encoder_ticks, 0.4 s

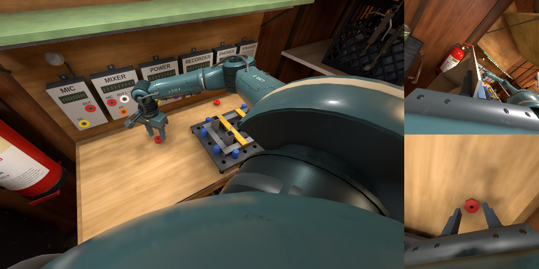R joints 75 45 -92 83 -100 76 -68, 512 -264 56, 0 0 -100, 95 30 0, 49. L joints 49 124 -77 88 26 83 99, 293 539 408, 70 -71 -1, -62 -62 48, 3. Torso joints 465. Base. Head -49 48. Camera 82 -59 551, 44 -50 -74, -75 -66 0
2898,2559,1005,2994,915,2918,1278,49,2610,3458,1169,3045,2340,2998,3169,3,465,0,0,2048,1494,2596

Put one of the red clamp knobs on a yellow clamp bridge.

2886,2554,1002,2982,910,2905,1274,49,2613,3457,1165,3046,2347,3000,3168,0,465,0,0,2048,1495,2596
